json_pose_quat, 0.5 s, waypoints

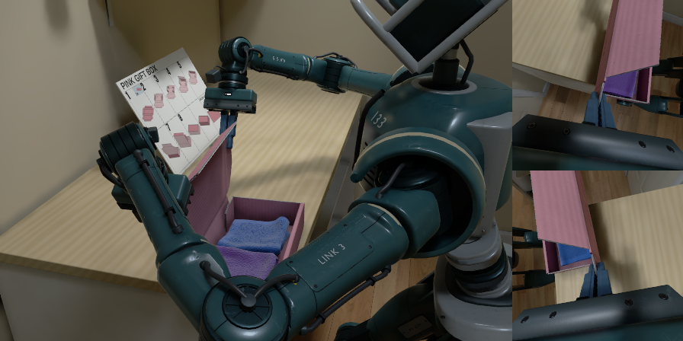R 468 -109 988, -5 48 -87, 100 10 0, 3. L 432 225 985, 5 -51 -86, -100 -10 0, 2. Base. Camera 42 874 1441, 31 -84 -44, -94 -33 -2
{"right": {"position": [0.468, -0.109, 0.988], "rotation": [0.187, -0.651, -0.716, -0.168], "gripper": 0.003}, "left": {"position": [0.432, 0.225, 0.985], "rotation": [0.180, 0.715, -0.647, 0.195], "gripper": 0.002}, "base": [0.000, 0.000, 0.000]}

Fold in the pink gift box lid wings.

{"right": {"position": [0.469, -0.111, 0.988], "rotation": [0.175, -0.703, -0.665, -0.182], "gripper": 0.000}, "left": {"position": [0.435, 0.223, 0.985], "rotation": [0.163, 0.762, -0.591, 0.210], "gripper": 0.000}}
